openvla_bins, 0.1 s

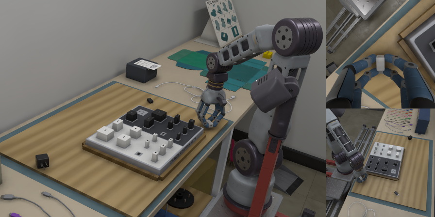R 179 52 1619, -11 88 45, -93 7 -37, 15, tips 18 -16 147, 18 15 146, -18 12 145, -18 -13 145. Base. Camera 789, 11 -89 -45

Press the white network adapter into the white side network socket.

127 123 132 125 154 141 0 128 128 128 128 129 129 128 128 128 128 128 128 128 128 128
